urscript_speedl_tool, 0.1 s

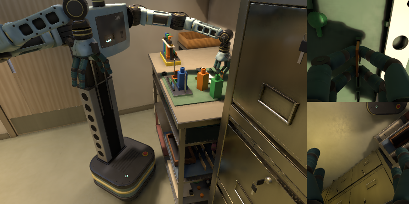R -229 260 619, 0 100 0, 53 0 85, 112, tips 19 -66 131, 19 66 131, -19 66 131, -19 -66 131. L 401 487 1116, 0 100 0, -99 0 -14, 0, tips 19 6 130, 19 -7 130, -19 -7 131, -19 6 131. Base. Camera 1402, -3 52 85, 100 6 0

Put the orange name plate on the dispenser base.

speedl(in_tool([0.000, 0.000, 0.000, 0.00, 0.00, 0.00]), a=5) # right
rq_move(0) # right
set_thumb([0.000, 0.000, 0.000]) # right
set_index([0.000, 0.000, 0.000]) # right
set_middle([0.000, 0.000, 0.000]) # right
set_ring([0.000, 0.000, 0.000]) # right
speedl(in_tool([0.003, 0.002, -0.081, 0.00, 0.00, 0.00]), a=5) # left
rq_move(254) # left
set_thumb([0.000, 0.000, 0.000]) # left
set_index([0.000, 0.000, 0.000]) # left
set_middle([0.000, 0.000, 0.000]) # left
set_ring([0.000, 0.000, 0.000]) # left
set_base([0.000, 0.000, 0.00])
